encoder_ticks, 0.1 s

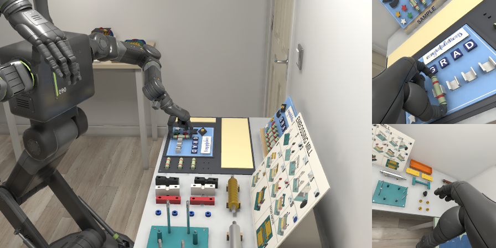R joints 114 58 -52 82 -102 115 -161, 425 -407 526, -1 0 -100, 100 0 -1, 96, tips 15 -12 123, 21 106 124, 4 106 125, -13 107 122, -28 104 102. L joints 21 69 -50 133 18 -81 88, 348 307 19, 0 0 -100, -91 -42 0, 39, tips 15 -12 124, 15 -87 125, 6 -45 63, -10 -43 56, -22 -42 50. Torso joints 326. Base. Camera 1080 -1048 818, -42 80 -44, 89 45 -2
3347,2710,1461,2983,891,3358,215,96,15,-12,123,21,106,124,4,106,125,-13,107,122,-28,104,102,2286,2828,1474,3562,2257,1128,3044,39,15,-12,124,15,-87,125,6,-45,63,-10,-43,56,-22,-42,50,326,0,0,2048

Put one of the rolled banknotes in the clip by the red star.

3347,2710,1461,2983,891,3358,215,96,15,-12,123,21,106,124,4,106,125,-13,107,122,-28,104,102,2286,2828,1474,3563,2257,1127,3044,38,14,-11,124,15,-88,125,6,-45,63,-10,-43,56,-22,-42,50,326,0,0,2048
